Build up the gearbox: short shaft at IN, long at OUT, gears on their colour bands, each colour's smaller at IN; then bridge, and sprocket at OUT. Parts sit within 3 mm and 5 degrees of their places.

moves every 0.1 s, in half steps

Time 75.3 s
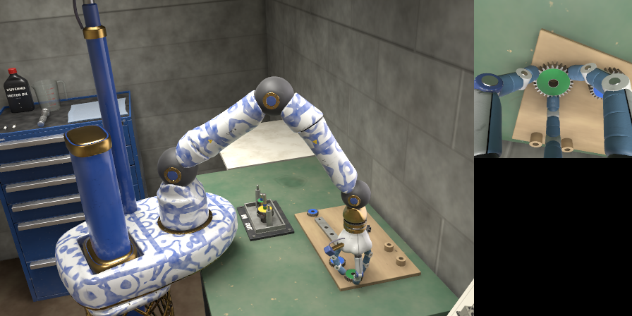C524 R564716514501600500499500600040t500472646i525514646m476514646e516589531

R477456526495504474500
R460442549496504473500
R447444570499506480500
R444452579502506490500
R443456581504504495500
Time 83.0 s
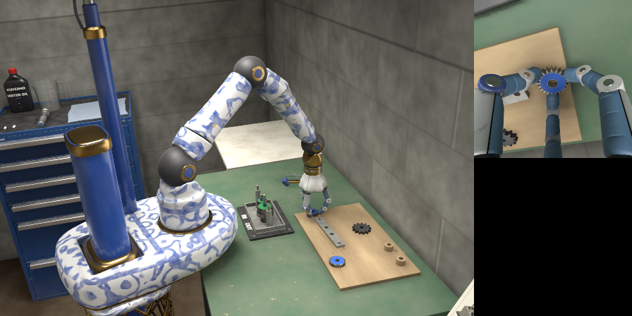C524 R549716598500600500555500583031t500476646i520511646m480512646e503587584

hold
hold
R496474500508496486500
R487446499515492473500
R467426498515490472500
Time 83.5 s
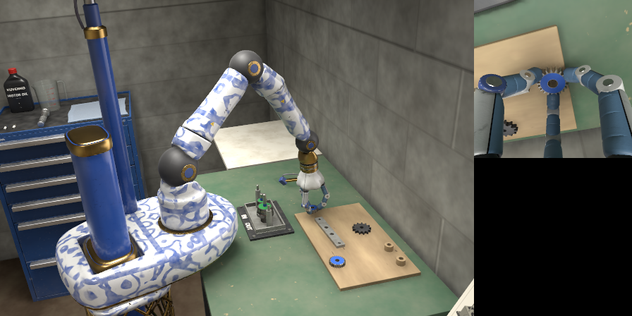C524 R548710599509599506552490585030t500477646i519511646m480512646e498580580

R451420500511490476500
R437424503508490484500
R428432504505490491500
R422442506506490496500
R416448506504490500500
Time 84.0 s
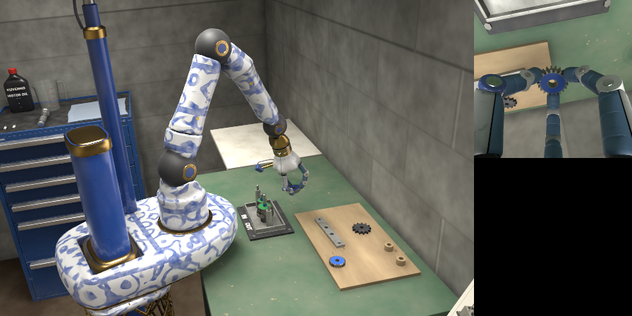C524 R531691600523596516541476588030t500477646i520511646m480512646e477563568

R410458506501490503500
R409472508497490507500
R417496509489490517500
R432518508481490523500
R460532508475490525500m518488490
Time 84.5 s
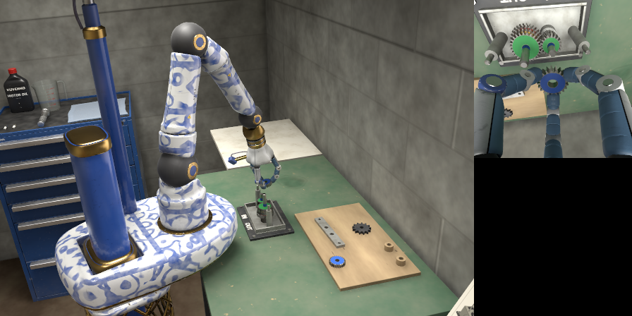C524 R509687602512599511534485593030t500477646i520511646m480512646e464558564

R483536506475492525500
R497526503485494518500
R500512500
hold
hold
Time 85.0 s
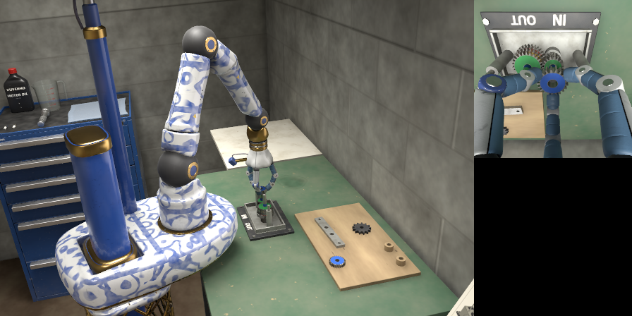C524 R506692602500600500531500595030t500477646i519511646m480511646e470562573

hold
R500506500
R500514500
R502518501
R502518501
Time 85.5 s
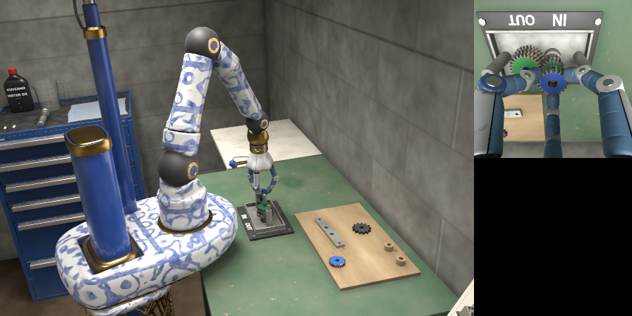C524 R506695602500600500531500595030t500477646i519511646m480511646e471563574

R500522500
R500524500
R500522500
R500518500t500511496i486492494m514491494
R498508499t500504499i495497498m505497498
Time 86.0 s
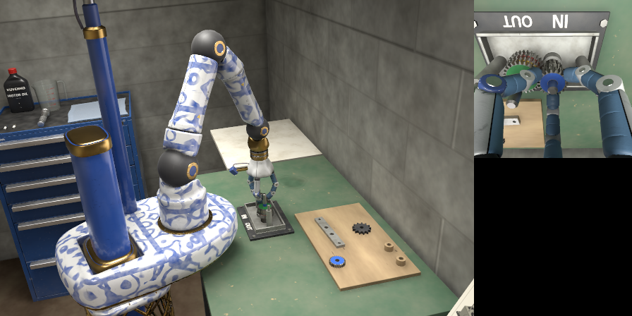C524 R506701602500600500531500595030t500477646i519511646m480511646e475566578

R498498499t500499500i501500500m499500500
Rt500499500i501500500m499500500
Rt500498500i501501500m499501500
Rt500498500i502501500m499501500
Rt500497499m498501499
Rt500499499
R500494500t500499500i502501500m498501500
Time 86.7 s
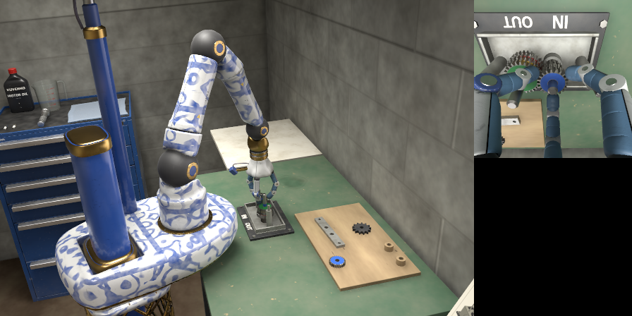C524 R506700602500600500531500595038t500473646i523513647m477514646e475566578

R500470500
R501442498501500498500t500499501
R506418490507498492500i501501500
R513408477511494487500t500497500i503502500m497502500
R531426454505492491500t500497500
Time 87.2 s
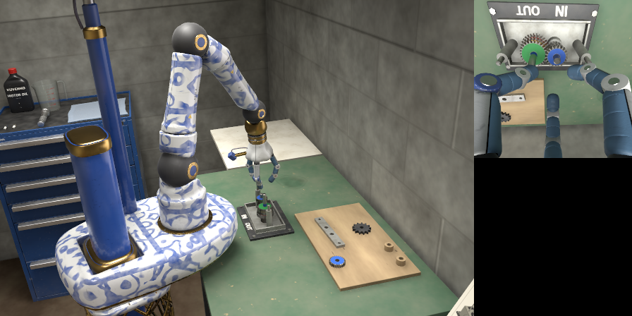C524 R508682599506600506528493596043t500470646i526515647m474515646e465558564

R547452433496492499500
R561480421494492500500t500496500i504502500m496502500
R562500412497492497500t500497500i503502500m497501500
R560512412501494487500t500497500m497501500
R560520412499494480500i501501500m499501500
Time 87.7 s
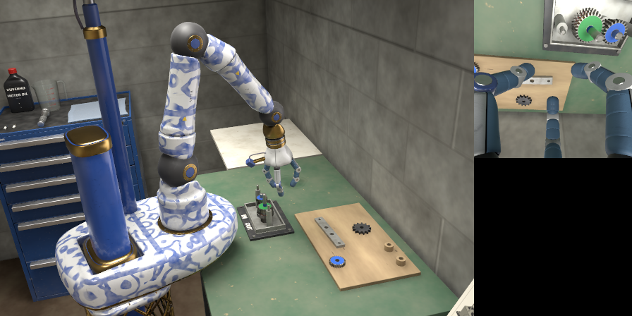C524 R524679577511599505521492597052t500466646i530517647m470517646e465557555

R558526415499494476500
R558532415499494474500
R559538414494494483500
R559540414490494492500
R560544418490494498500
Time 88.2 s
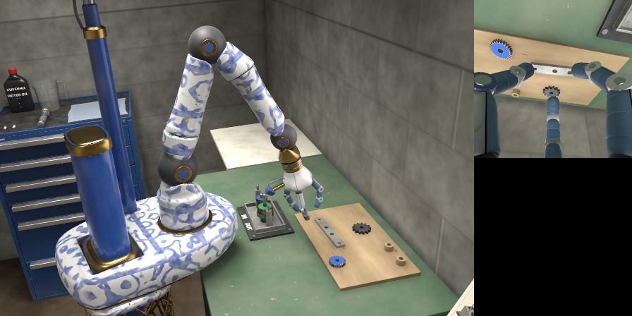C524 R540689554524597503513493599053t500465646i530517647m470517646e476559552

R558548417490494503500e582532487
R554550420492494503500e582538482
R552554426493492506500e581544473
R547554434493492512500e578550475
R541554445495494518500e576554482
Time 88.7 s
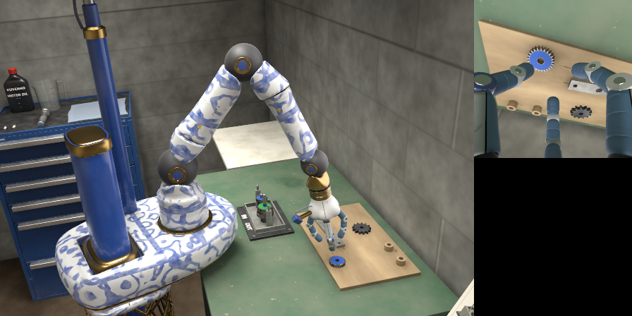C524 R553703534516599499507500600053t500465646i530517647m470517646e499570546

R529548464499492525500e567556494
R519538479502492529500e558554501
R508522490502496518500
hold
hold
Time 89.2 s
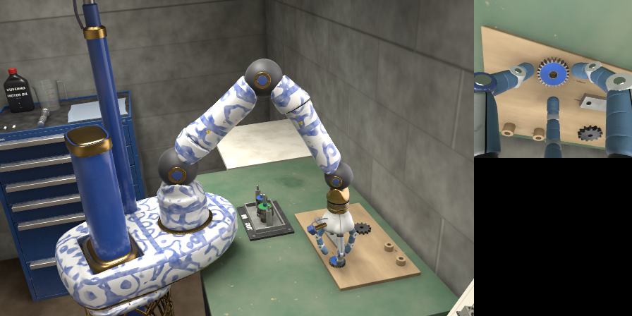C524 R556710530500600500502500600053t500465646i530517647m470517646e511581545

hold
R501508503
R501518503
R501524503
R501522503t500502500i498498500m502499500
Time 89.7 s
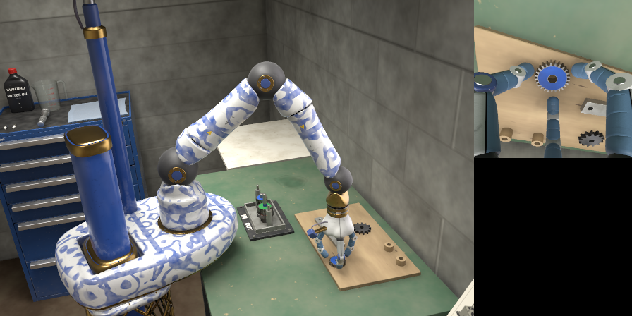C524 R556714531500600500503500600053t500465646i530517647m470517646e512583545

R500518500t500505500i496497500m504498500
R500510500i496497500
R500504500t500505500i495498500m504498500
Rt500505500i495498500m504497500
Rt500500501m504497500
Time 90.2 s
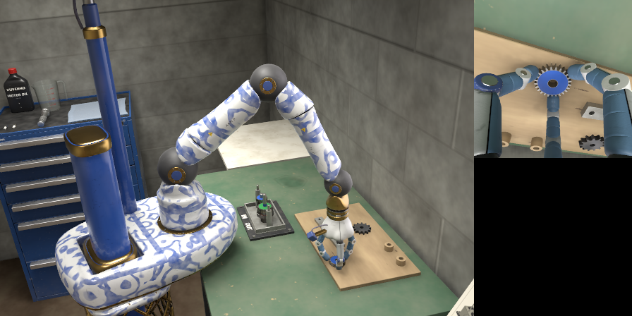C524 R556715531500600500502500600041t500472647i525514647m475515647e514584545

Rt500498500i496498500m504497500
Ri496498500m499500500
Rt500505498i495498498m504497498
Rt500512497i488493495m512493495
Rt500517494i482490491m519489491
Rt500516494i481489491m520489491
